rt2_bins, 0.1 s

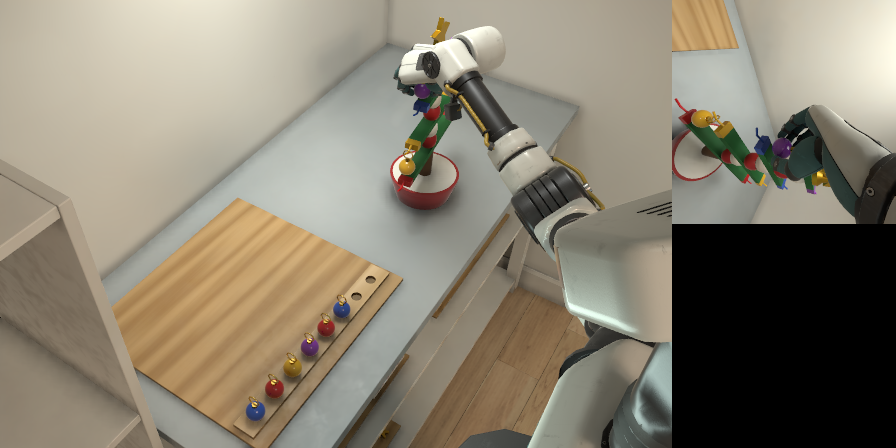R 524 -739 316, 14 -59 -80, 97 23 0, 28, tips 15 25 124, 21 68 126, 4 68 125, -12 63 122, -28 64 110. Base. Camera 62 316 1074, 38 -60 -70, -85 -53 0

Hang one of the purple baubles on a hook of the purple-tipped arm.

0 128 128 128 128 128 128 220 128 128 128 128 128 128 128 128 128 128 128 128 128 128 128 128 128 128
